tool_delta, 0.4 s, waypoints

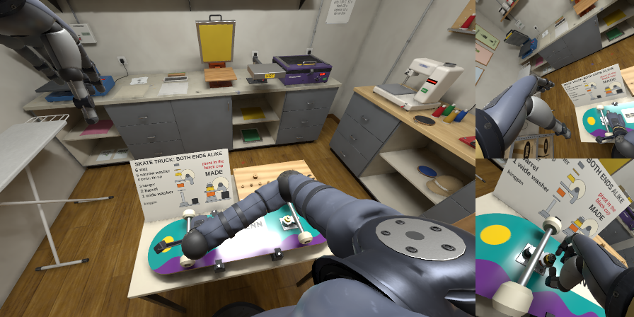R -143 673 266, 0 100 0, -18 0 98, 16, tips 18 26 107, 17 69 108, 7 44 74, -10 40 66, -21 39 59. L -236 125 267, 0 100 0, 46 0 -89, 96, tips 15 12 123, 21 -106 124, 4 -106 125, -13 -107 122, -28 -104 102. Base. Camera 1629, 0 70 72, 100 0 0

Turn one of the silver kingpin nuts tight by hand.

R523512499500501498499t500500500i500499500m500500500r500500499l501499499 L502502499500500500500 B500500499
